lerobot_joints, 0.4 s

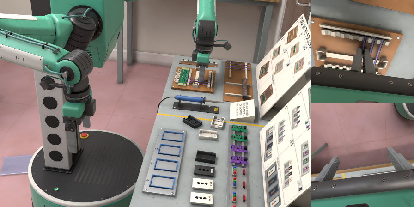R joints 65 131 -68 117 106 -85 -12, 208 -661 928, 0 0 -100, 0 100 0, 110. L joints 98 16 -105 104 -86 76 85, 507 -14 806, 0 0 -100, 0 -100 0, 5. Torso joints 494. Base. Camera 543 -1580 1621, -12 85 -52, 99 16 3
{"right_j1.pos": 64.7, "right_j2.pos": 131.0, "right_j3.pos": -68.1, "right_j4.pos": 116.6, "right_j5.pos": 105.6, "right_j6.pos": -84.7, "right_j7.pos": -11.9, "right_grip.pos": 100, "left_j1.pos": 98.0, "left_j2.pos": 16.5, "left_j3.pos": -104.8, "left_j4.pos": 103.5, "left_j5.pos": -85.6, "left_j6.pos": 75.9, "left_j7.pos": 85.5, "left_grip.pos": 4, "t1.pos": 493.6, "forward.pos": 0.0, "left.pos": 0.0, "turn_left.pos": 0.0}

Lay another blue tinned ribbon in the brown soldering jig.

{"right_j1.pos": 64.7, "right_j2.pos": 131.0, "right_j3.pos": -68.1, "right_j4.pos": 116.6, "right_j5.pos": 105.6, "right_j6.pos": -84.7, "right_j7.pos": -12.0, "right_grip.pos": 100, "left_j1.pos": 98.0, "left_j2.pos": 16.5, "left_j3.pos": -104.8, "left_j4.pos": 103.5, "left_j5.pos": -85.5, "left_j6.pos": 76.0, "left_j7.pos": 85.5, "left_grip.pos": 8, "t1.pos": 493.6, "forward.pos": 0.0, "left.pos": 0.0, "turn_left.pos": 0.0}
